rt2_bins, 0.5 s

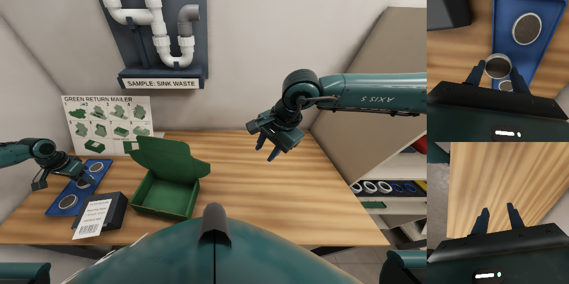R 401 -158 253, 10 4 -99, 82 56 10, 40. L 408 529 64, 6 0 -100, 16 99 1, 55. Base. Head 0 45. Camera 111 0 585, 71 0 -71, 1 -100 0

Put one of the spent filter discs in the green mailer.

0 128 128 128 128 128 128 163 114 46 154 127 129 125 139 128 128 128 128 128
